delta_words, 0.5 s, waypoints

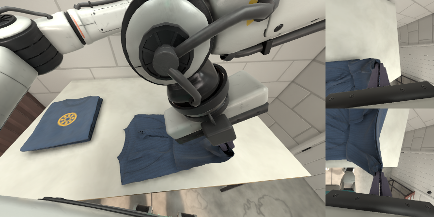R 147 238 119, 56 83 5, 83 -56 8, 4. L 118 239 417, 55 83 4, 83 -55 8, 4. Base. Head 8 46. Camera 502, 0 72 70, 100 0 0

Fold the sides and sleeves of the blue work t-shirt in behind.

R right 79 down 20 away 7 tipright 1 open 2 L right 77 down 21 away 8 tipaway 1 tipright 1 open 2 B500500500 E500500
